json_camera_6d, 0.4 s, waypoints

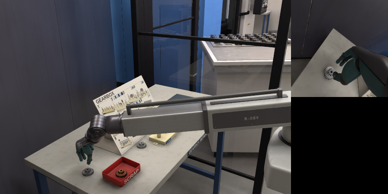R -261 273 1185, 4 92 39, -72 -24 65, 28, tips 15 26 122, 24 69 123, 6 69 123, -8 31 78, -18 32 70. Base. Camera 778, -3 -92 -39
{"arm": {"position": [-0.261, 0.273, 1.185], "rotation": [-0.697, 0.305, -0.649, -0.716, -0.243, 0.654], "gripper": 0.028, "thumb": [0.015, 0.026, 0.122], "index": [0.024, 0.069, 0.123], "middle": [0.006, 0.069, 0.123], "ring": [-0.008, 0.031, 0.078], "little": [-0.018, 0.032, 0.070]}, "base": [0.000, 0.000, 0.000]}

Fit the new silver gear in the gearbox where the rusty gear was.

{"arm": {"position": [-0.257, 0.317, 1.204], "rotation": [-0.527, 0.346, -0.776, -0.849, -0.181, 0.497], "gripper": 0.028, "thumb": [0.015, 0.026, 0.122], "index": [0.024, 0.069, 0.123], "middle": [0.006, 0.068, 0.123], "ring": [-0.008, 0.031, 0.077], "little": [-0.018, 0.033, 0.071]}, "base": [0.000, 0.000, 0.000]}
